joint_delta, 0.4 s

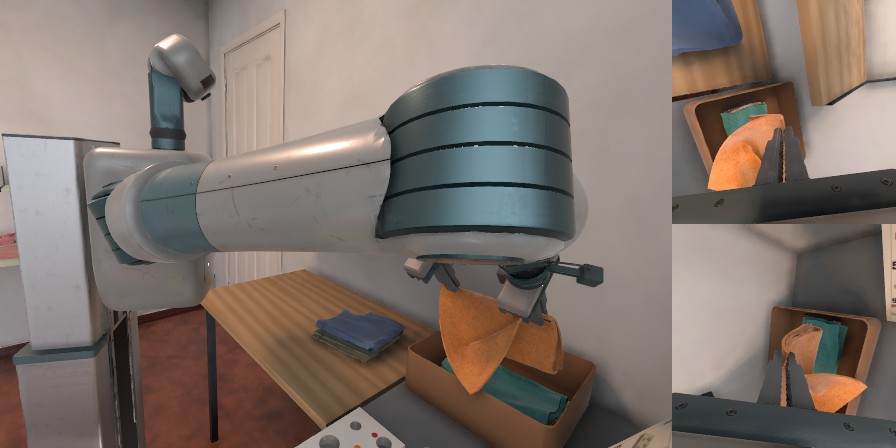R joints 111 53 -122 104 74 -29 -52, 758 -270 289, 64 36 -68, -63 -26 -73, 7. L joints 108 -8 -113 89 68 -89 32, 685 -95 288, 67 29 -69, 64 26 73, 4. Torso joints 683. Base. Camera 217 -743 564, 25 95 -19, 97 -25 4

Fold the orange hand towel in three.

R592492497580538367590499 L548581563592563513446500 B500500500
